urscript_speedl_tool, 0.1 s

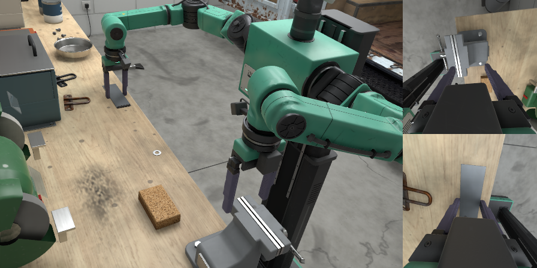R -227 684 1152, 0 100 0, 87 0 49, 49. L 137 500 501, 0 100 0, -87 0 -49, 72. Camera 696, 6 58 81, 99 -10 0

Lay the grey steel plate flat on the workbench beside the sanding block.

speedl(in_tool([-0.001, -0.002, -0.030, 0.00, 0.00, 0.00]), a=5) # right
rq_move(135) # right
speedl(in_tool([-0.001, 0.000, 0.000, 0.00, 0.00, 0.00]), a=5) # left
rq_move(25) # left
